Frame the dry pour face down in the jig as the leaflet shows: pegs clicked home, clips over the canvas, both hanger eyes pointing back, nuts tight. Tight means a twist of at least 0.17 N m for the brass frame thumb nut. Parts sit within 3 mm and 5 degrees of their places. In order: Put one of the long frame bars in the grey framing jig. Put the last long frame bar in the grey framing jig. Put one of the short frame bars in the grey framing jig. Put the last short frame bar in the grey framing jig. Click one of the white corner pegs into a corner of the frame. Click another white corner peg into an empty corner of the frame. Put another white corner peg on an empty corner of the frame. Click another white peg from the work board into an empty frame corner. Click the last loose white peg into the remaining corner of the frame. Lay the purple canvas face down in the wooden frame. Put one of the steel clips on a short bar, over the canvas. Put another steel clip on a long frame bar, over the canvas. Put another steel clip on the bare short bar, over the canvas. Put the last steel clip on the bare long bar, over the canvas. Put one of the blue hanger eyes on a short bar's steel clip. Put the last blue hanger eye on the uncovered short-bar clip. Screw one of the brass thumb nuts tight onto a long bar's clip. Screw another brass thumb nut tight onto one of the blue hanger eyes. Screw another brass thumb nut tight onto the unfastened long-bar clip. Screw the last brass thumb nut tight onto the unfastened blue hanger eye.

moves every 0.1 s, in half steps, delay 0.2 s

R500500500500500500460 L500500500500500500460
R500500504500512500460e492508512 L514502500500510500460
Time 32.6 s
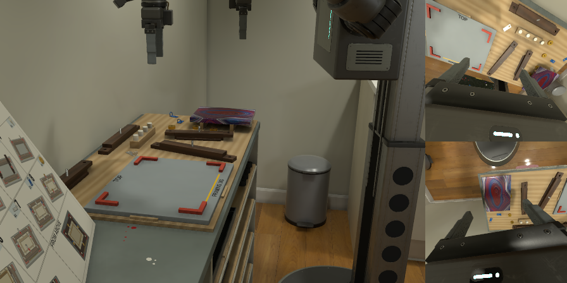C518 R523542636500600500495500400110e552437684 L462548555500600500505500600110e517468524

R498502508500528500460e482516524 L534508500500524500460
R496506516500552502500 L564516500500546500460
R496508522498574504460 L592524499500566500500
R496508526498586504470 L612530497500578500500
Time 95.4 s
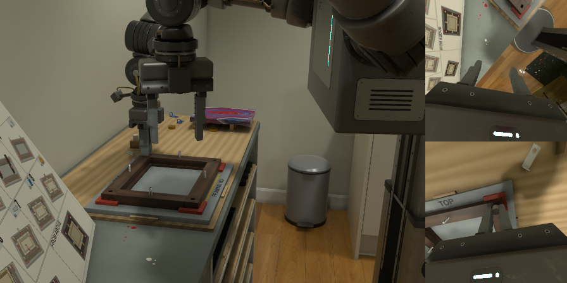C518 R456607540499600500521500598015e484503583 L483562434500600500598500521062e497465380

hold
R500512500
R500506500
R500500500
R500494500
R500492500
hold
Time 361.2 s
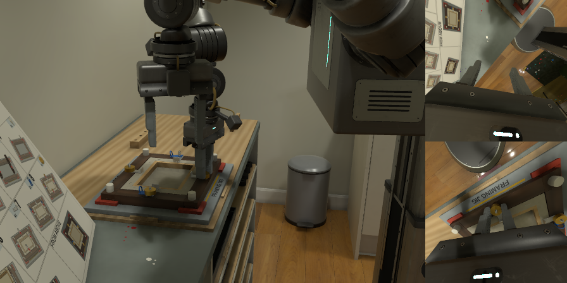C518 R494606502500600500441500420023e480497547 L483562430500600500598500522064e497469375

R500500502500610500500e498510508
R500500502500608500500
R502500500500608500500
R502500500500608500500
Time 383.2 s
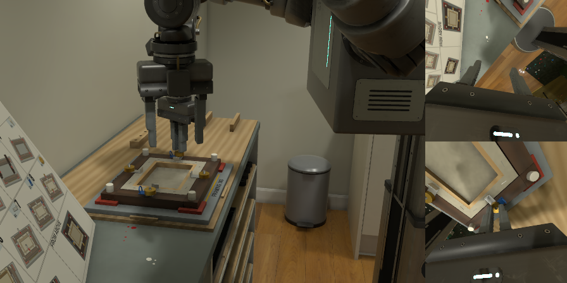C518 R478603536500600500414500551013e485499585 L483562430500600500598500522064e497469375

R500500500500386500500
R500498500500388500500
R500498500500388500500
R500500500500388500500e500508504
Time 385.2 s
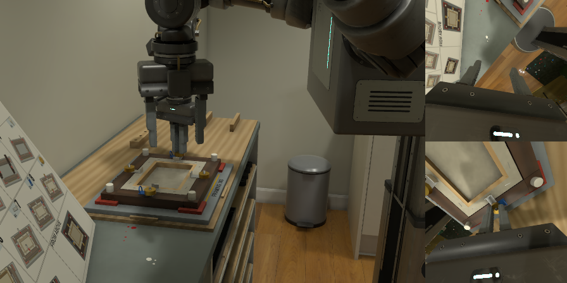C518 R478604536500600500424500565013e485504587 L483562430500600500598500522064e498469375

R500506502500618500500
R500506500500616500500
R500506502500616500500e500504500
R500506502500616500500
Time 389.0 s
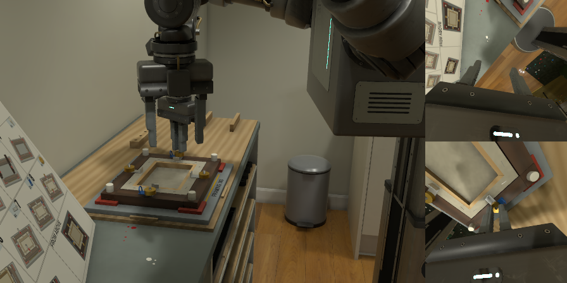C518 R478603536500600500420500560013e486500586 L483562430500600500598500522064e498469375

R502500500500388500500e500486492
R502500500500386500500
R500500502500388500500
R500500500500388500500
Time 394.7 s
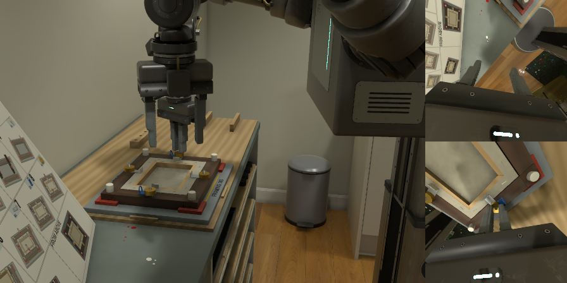C518 R478603536500600500420500559013e486499585 L483562430500600500598500522064e498469375

R500500500500388500500
R500500500500388500500
R500500500500388500500e500486492
R500500500500388500500
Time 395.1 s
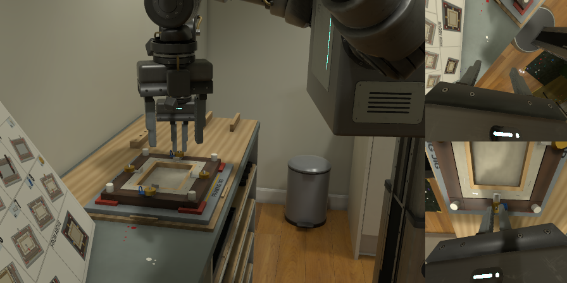C518 R478603536500600500401500484013e486497584 L483562430500600500598500522064e498469375

R500500500500392500500
R500506500500418500500
R500512500500454500500
R500510500500518500500e498524510
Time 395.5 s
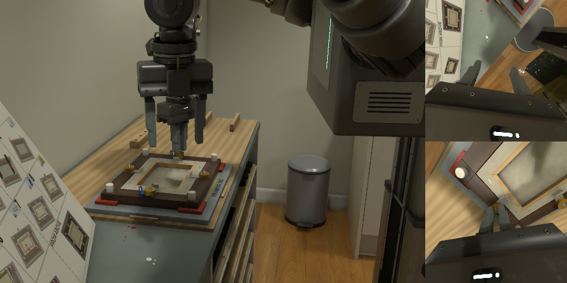C518 R478603536500600500449500414013e486495582 L483562430500600500598500522064e498469375

R500506502500576500500e500530518
R500506502500610500500
R500506500500618500500
R500506500500618500500
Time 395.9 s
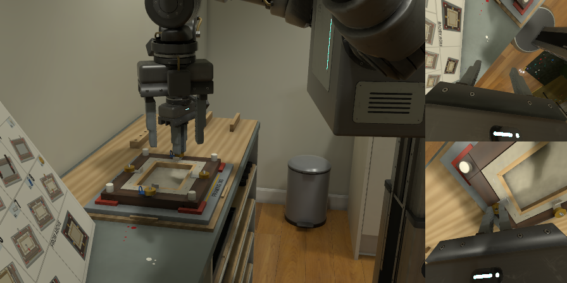C518 R478604536500600500431500427013e485499585 L483562430500600500598500522064e498469375

R500506500500616500500
R500506500500616500500e500512508
R500506500500618500500
R500506500500618500500
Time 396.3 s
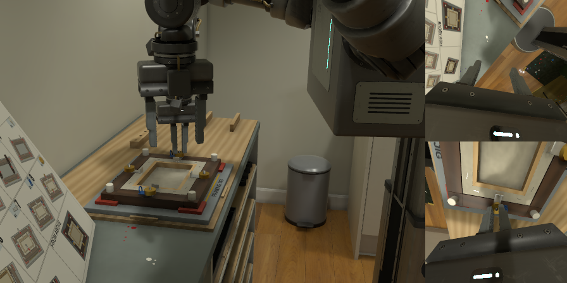C518 R478604536500600500401500489013e485501586 L483562430500600500598500522064e498470375

R500506502500618500500
R500506502500618500500e500514506
R500506502500616500500
R500506502500618500500
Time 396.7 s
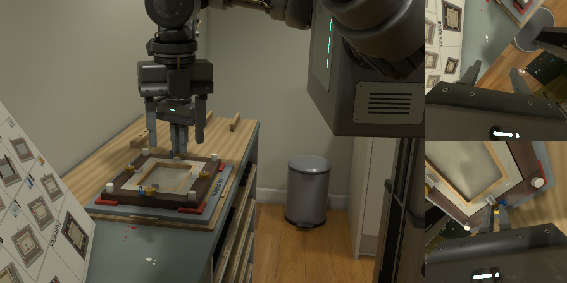C518 R478604535500600500424500565013e486504587 L483562430500600500598500522064e498470375

R500506502500618500500
R500506502500616500500e500512504
R502506502500616500500
R502506502500618500500e500504500
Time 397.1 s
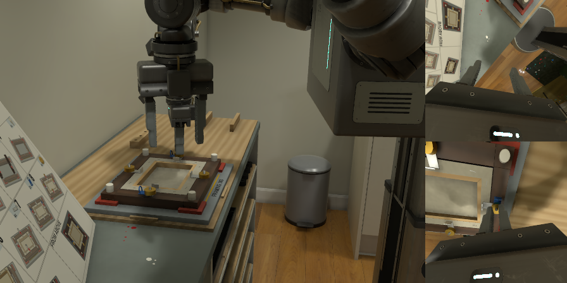C518 R478604535500600500495500600013e486506589 L483562430500600500598500522064e498469375

R502506500500616498500
R502504500500616498500e498506498
R502504500500618500500
R500504500500618500500
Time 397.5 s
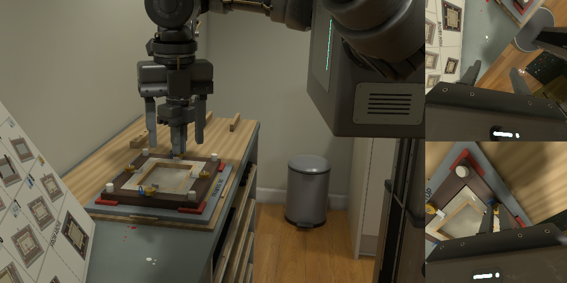C518 R478604536500600500569500573013e486507589 L483562430500600500598500522064e498470375

R500504500500614500500e500514504
R500504500500614500500
R500504500500608500500
R500504500500570500500
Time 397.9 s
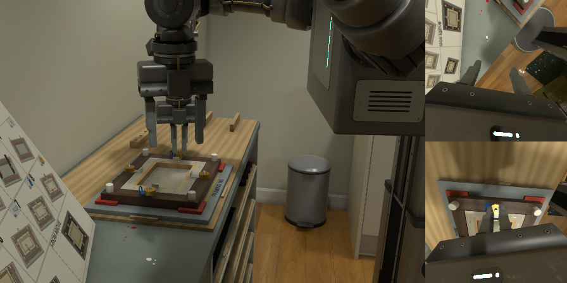C518 R478604536500600500600500500013e486509590 L483562430500600500598500522064e497469375

R498504502500528500500
R500504502500506500500
hold
hold
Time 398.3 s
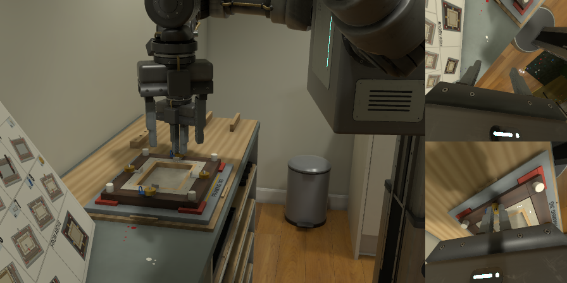C518 R478604536500600500587500450012e486511590 L483562430500600500598500522064e497469375

R500496500500500500517
R500488500500492500500
R500488500500454500500e502480500
R500492502500414500500e502480498
R498496502500390500500e500484494
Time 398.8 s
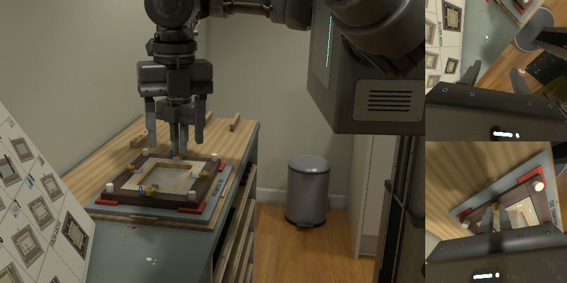C518 R478603535500600500589500454027e486509590 L483562430500600500598500522064e498469375

R498498500500382500500
R498502500500382502500
R500502500500382500500e500488496
R502498500500382500500
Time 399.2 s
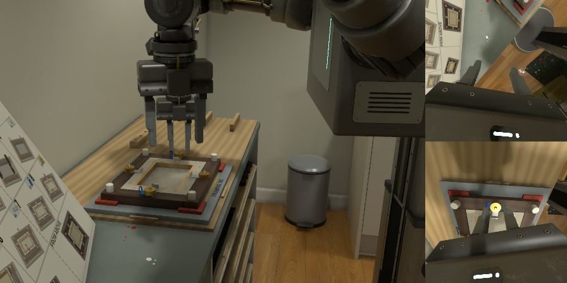C518 R478603536500600500596500529030e486507590 L483562430500600500598500522064e498469375

R502498500500384500500
R500498500500384500500
R500502500500382500500e498486494
R500500500500382500500
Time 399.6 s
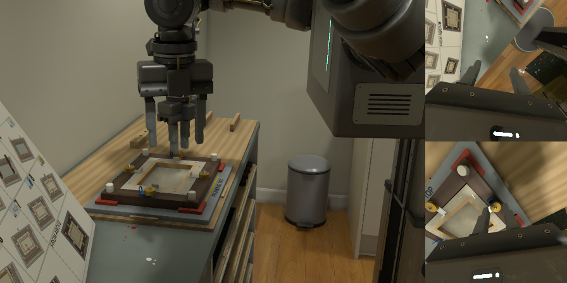C518 R478602536500600500543500590030e486505589 L483562430500600500598500522064e498470375

R500502500500390502500
R500512500500426500500
R500522500500466500487
R500518500
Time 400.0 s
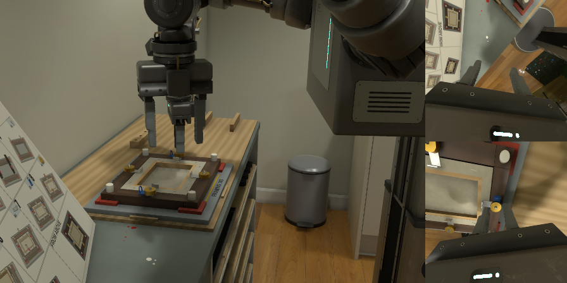C518 R478603536500600500473500596030e486503588 L483562430500600500598500522064e498469375

hold
R500502500
R500502500500506500500
R500502500500532500492
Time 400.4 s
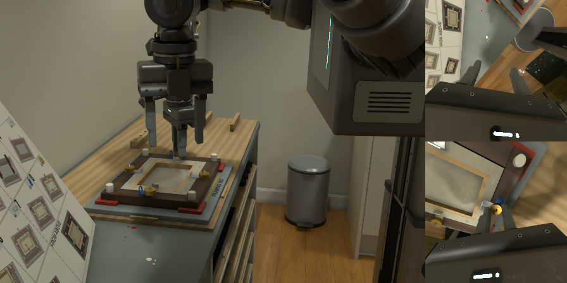C518 R478605536500600500459500591024e485505587 L483562430500600500598500522064e498469375

R500502500500562500500e500504502
R500502500500578500500
R500502500500584500500
R500502500500584500500
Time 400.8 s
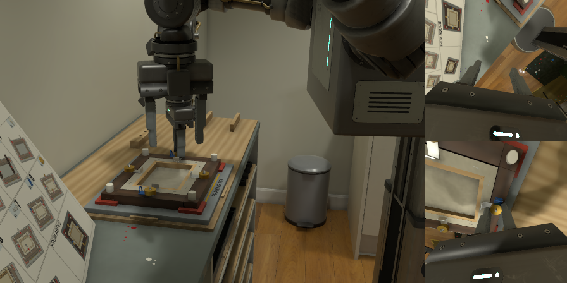C518 R478606536500600500485500599024e485506588 L483562430500600500598500522064e498469375

R500502500500578500500
R500502502500550500500e500502500
R500502502500522500500
hold
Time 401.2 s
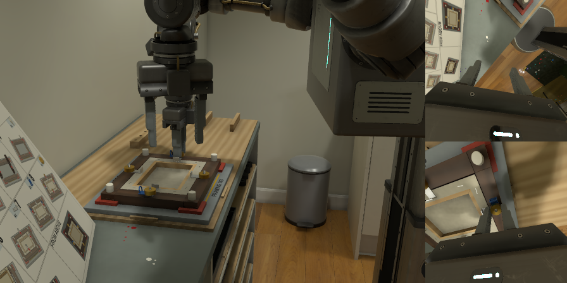C518 R478606536500600500539500592023e485507588 L483562430500600500598500522064e498469375

hold
hold
R500500502500546500500
R500500502500580500500
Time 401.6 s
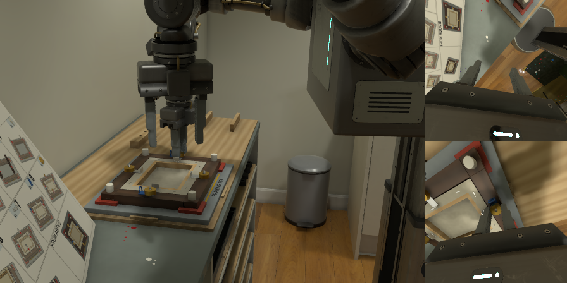C518 R478606535500600500542500591023e485507588 L483562430500600500598500522064e498469375

R500500502500566500500
R502500502500528500500
hold
hold
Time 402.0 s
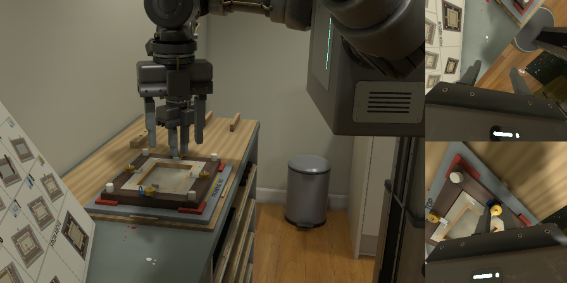C518 R477606536500600500573500568024e486509589 L483562430500600500598500522064e498469375

R502500500500500500510
R502500500500500500508
hold
hold
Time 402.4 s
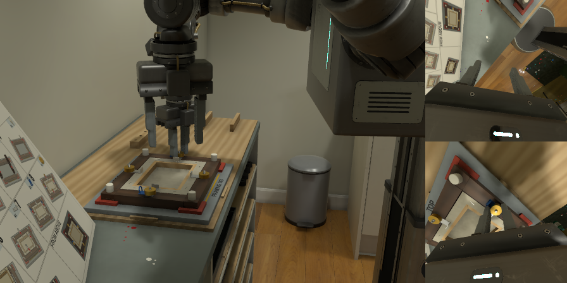C518 R478606536500600500574501567031e486509589 L483562430500600500598500522064e498469375

R500500500
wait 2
R500486502
R498468504500500500528
R492442508
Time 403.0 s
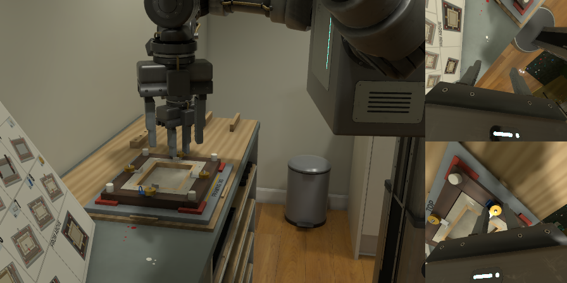C518 R478606536500600500574500567032e486509589 L483562430500600500598500522064e498469375

R486422514e518436512
R480412520
R480414524
R482428524e526440512
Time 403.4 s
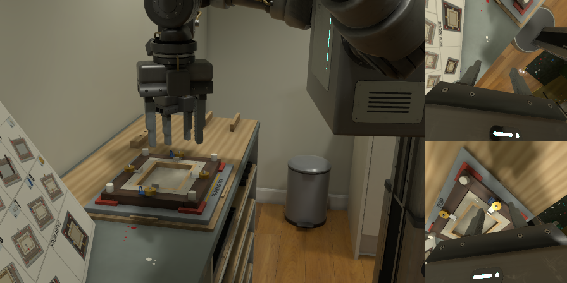C518 R476595537499600500574501567059e488501591 L483562430500600500598500522064e498469375

R484444520e524440504
R488462512e516456500
R492476506
R496490504
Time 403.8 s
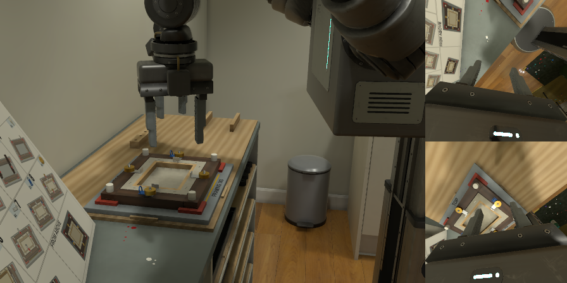C518 R472580542499600500574501567060e493488595 L483562430500600500598500522064e498470375

hold
R500500502
hold
hold
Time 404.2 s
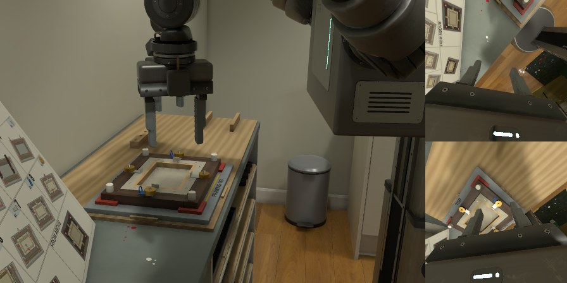C518 R471577543500600500574500567060e494485595 L483562430500600500598500522064e498469375

hold
hold
hold
hold
